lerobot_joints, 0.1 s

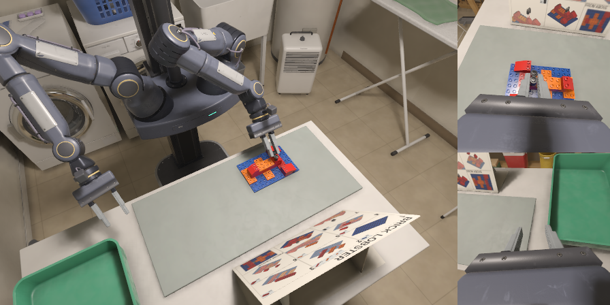R joints 92 31 63 122 35 -1 82, 459 -389 997, 76 14 -64, 18 -98 0, 47. L joints -64 80 -69 136 156 51 67, 464 154 936, 75 -1 -66, -1 -100 0, 14. Torso joints 578. Base. Camera 909 -254 1748, -52 27 -81, 49 87 -2
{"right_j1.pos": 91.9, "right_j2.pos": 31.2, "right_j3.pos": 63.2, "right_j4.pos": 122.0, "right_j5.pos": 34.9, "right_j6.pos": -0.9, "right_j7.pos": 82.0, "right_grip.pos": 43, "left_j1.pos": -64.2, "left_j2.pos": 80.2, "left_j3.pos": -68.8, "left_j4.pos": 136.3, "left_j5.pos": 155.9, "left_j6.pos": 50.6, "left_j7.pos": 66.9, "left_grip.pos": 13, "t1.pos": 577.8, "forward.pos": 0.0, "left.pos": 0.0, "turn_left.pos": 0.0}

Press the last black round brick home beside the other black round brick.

{"right_j1.pos": 91.9, "right_j2.pos": 31.2, "right_j3.pos": 63.2, "right_j4.pos": 122.0, "right_j5.pos": 34.9, "right_j6.pos": -0.9, "right_j7.pos": 82.0, "right_grip.pos": 43, "left_j1.pos": -63.6, "left_j2.pos": 80.7, "left_j3.pos": -68.5, "left_j4.pos": 136.0, "left_j5.pos": 155.9, "left_j6.pos": 50.9, "left_j7.pos": 66.7, "left_grip.pos": 0, "t1.pos": 577.8, "forward.pos": 0.0, "left.pos": 0.0, "turn_left.pos": 0.0}
